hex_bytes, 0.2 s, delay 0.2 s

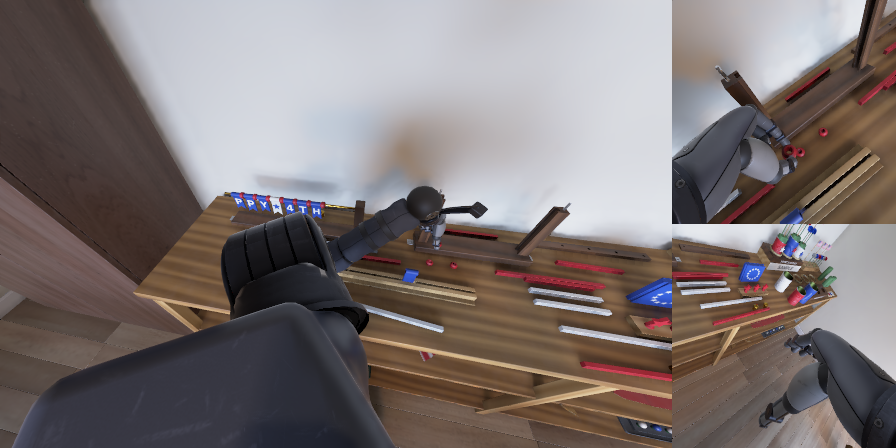R 502 311 -112, 0 100 0, 94 0 34, 96, tips 15 -12 123, 21 106 124, 4 106 125, -13 107 122, -28 104 102. L 294 501 416, 25 95 -20, -43 -8 -90, 8, tips 15 -29 124, 16 -61 125, 7 -45 63, -10 -42 56, -22 -41 52. Base. Head 70 46. Camera 1488, 0 72 70, 100 0 0

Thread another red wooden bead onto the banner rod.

80080080080080080000080080080080080080080080080080080080080080080055D84E6D47C06EA7EAFFF800800800800800800800800800800800800800800800800800800800800
